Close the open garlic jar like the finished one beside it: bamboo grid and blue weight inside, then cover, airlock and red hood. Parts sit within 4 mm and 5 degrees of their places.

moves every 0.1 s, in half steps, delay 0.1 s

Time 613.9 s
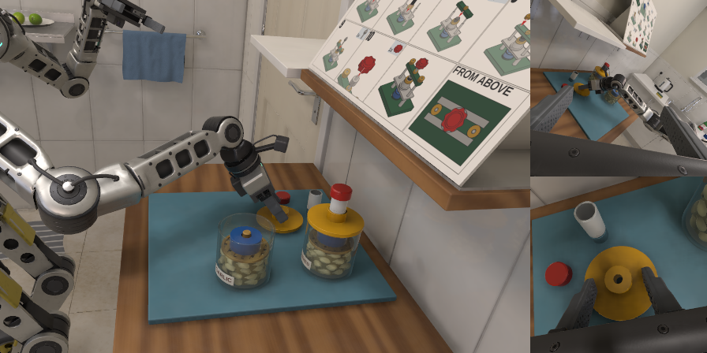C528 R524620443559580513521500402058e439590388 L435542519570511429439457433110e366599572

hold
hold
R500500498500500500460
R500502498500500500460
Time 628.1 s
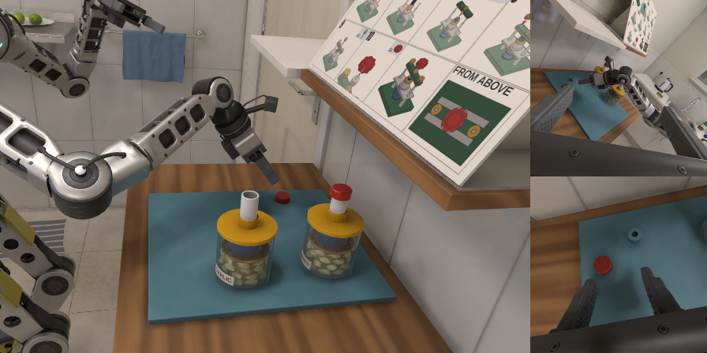C528 R518606457558579518530500405056e443586393 L435542519570511429439457433110e366600572

R521548528
R513526513
hold
R500500498
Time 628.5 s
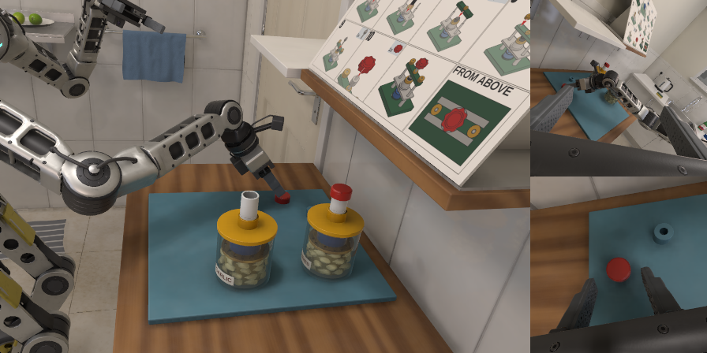C528 R522617464557579521535500406056e443589400 L435542519570511429439457433110e366600572

hold
R502502500
R510514503
R519526508
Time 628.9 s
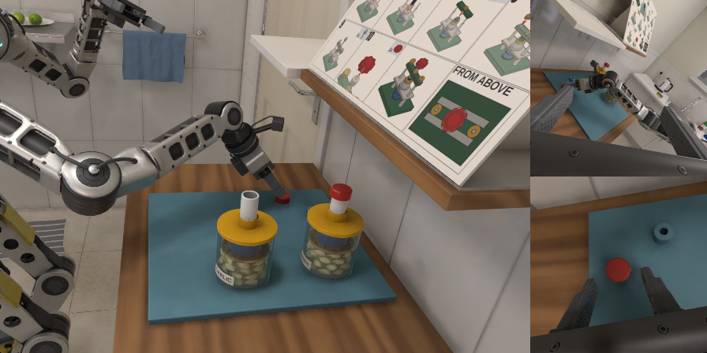C528 R522617464557579521534500406056e443589400 L435542519570511429439457434110e366600572

R521528510
R519524506
R510516503
R506508501
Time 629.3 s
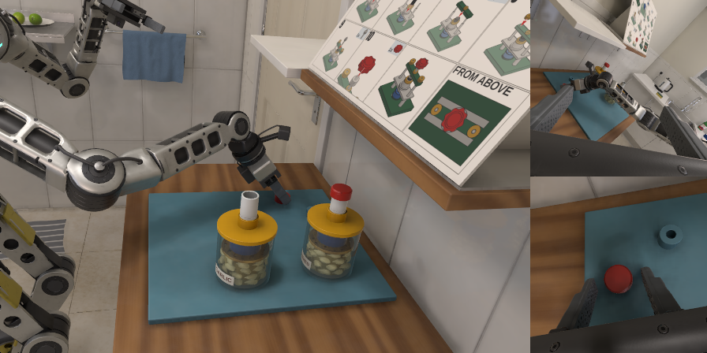C528 R526623466557579521534500406056e443589404 L435542519570511429439457434110e366600572

hold
hold
R500500500500500500475
hold
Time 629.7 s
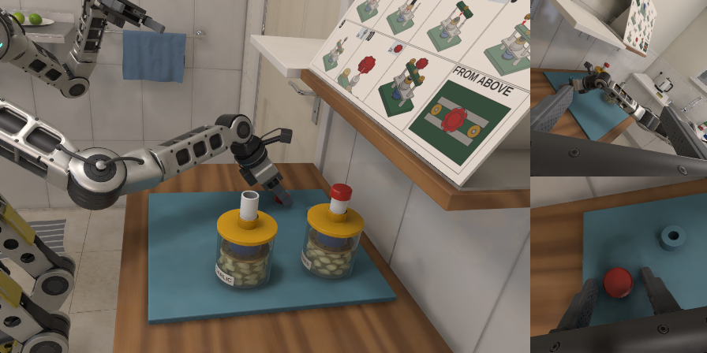C528 R527624466557579521535500406056e444589405 L435542519570511429439457434110e366600572

hold
hold
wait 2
R495482494500502500492
R490464485500504500500
